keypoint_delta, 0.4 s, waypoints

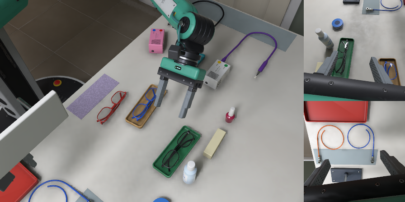R -310 565 186, 0 100 0, 45 0 89, 110. L 22 627 411, -31 69 -65, -78 20 59, 70. Camera 756, -3 82 57, 100 4 0

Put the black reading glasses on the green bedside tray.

R500500500500500500500500500 L498486515498499500497500499
